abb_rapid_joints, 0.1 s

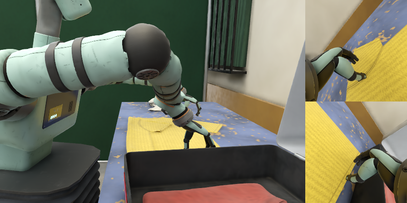R joints 116 29 -101 99 -139 75 -105, 527 55 62, -1 -5 -100, 98 18 -1, 43, tips 13 11 104, 18 66 105, 3 67 105. L joints 18 89 -10 90 86 -52 38, 541 551 65, 9 1 -100, -98 -20 -9, 42, tips 12 -12 105, 18 -66 105, 3 -67 105. Torso joints 168. Base. Camera 457 -615 352, -11 98 -19, 99 11 2
T_ROB_R: MoveAbsJ [116.1,28.8,-101.0,98.6,-139.1,75.1,-105.3], vmax, fine, tool0;
T_ROB_R: g_MoveTo 42.6;
T_ROB_R: Set_thumb [12.5,11.4,104.5];
T_ROB_R: Set_index [18.0,66.5,104.9];
T_ROB_R: Set_middle [3.1,66.7,105.4];
T_ROB_L: MoveAbsJ [18.0,89.0,-10.0,89.8,86.3,-52.0,38.3], vmax, fine, tool0;
T_ROB_L: g_MoveTo 42.2;
T_ROB_L: Set_thumb [12.4,-11.7,104.8];
T_ROB_L: Set_index [17.6,-66.3,105.2];
T_ROB_L: Set_middle [3.1,-66.7,105.4];
Set_torso [168.3];
Set_base [0.0,0.0,0.0];

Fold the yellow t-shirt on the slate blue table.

T_ROB_R: MoveAbsJ [115.2,25.3,-101.4,87.9,-135.5,72.9,-111.3], vmax, fine, tool0;
T_ROB_R: g_MoveTo 42.1;
T_ROB_R: Set_thumb [12.6,12.3,104.5];
T_ROB_R: Set_index [18.0,66.6,104.9];
T_ROB_R: Set_middle [3.2,66.5,104.7];
T_ROB_L: MoveAbsJ [34.3,80.9,-17.1,77.4,87.6,-60.3,31.6], vmax, fine, tool0;
T_ROB_L: g_MoveTo 42.4;
T_ROB_L: Set_thumb [12.6,-11.5,104.8];
T_ROB_L: Set_index [17.6,-66.5,105.2];
T_ROB_L: Set_middle [3.1,-66.7,105.3];
Set_base [0.2,0.0,0.0];
